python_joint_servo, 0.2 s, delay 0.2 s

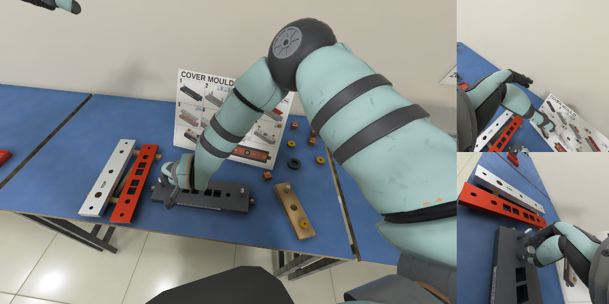R joints 113 21 -126 106 38 -48 139, 453 45 62, 7 6 -100, 86 50 9, 10, tips 12 27 104, 20 49 105, 6 50 105. L joints 107 78 -54 127 98 -87 162, 460 100 511, 41 -75 -52, -86 -51 7, 81, tips 13 10 103, 18 -89 104, 3 -89 105. Torso joints 258. Base. Head -16 45. Camera 126 -21 579, 60 -19 -77, -27 -96 3
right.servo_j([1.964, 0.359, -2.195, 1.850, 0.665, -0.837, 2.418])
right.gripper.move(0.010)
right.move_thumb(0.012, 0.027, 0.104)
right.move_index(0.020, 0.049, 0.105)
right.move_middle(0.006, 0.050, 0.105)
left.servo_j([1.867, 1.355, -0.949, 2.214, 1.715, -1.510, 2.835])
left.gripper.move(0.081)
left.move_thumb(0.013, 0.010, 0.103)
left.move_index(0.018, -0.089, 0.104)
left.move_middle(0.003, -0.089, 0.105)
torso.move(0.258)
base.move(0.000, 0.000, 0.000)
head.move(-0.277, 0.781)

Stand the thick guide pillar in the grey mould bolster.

right.servo_j([1.920, 0.348, -2.198, 1.824, 0.641, -0.845, 2.418])
right.gripper.move(0.000)
right.move_thumb(0.015, 0.050, 0.095)
right.move_index(0.018, 0.038, 0.101)
right.move_middle(0.004, 0.041, 0.100)
left.servo_j([1.865, 1.351, -0.950, 2.207, 1.712, -1.508, 2.829])
